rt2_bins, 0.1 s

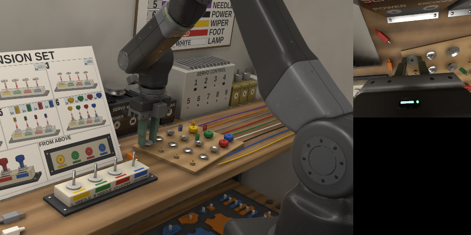R 585 189 31, 0 0 -100, 53 -85 0, 29. Base. Camera -448 431 492, 90 -28 -34, -25 -96 11

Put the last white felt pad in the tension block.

0 128 128 134 128 128 128 217 128 128 128
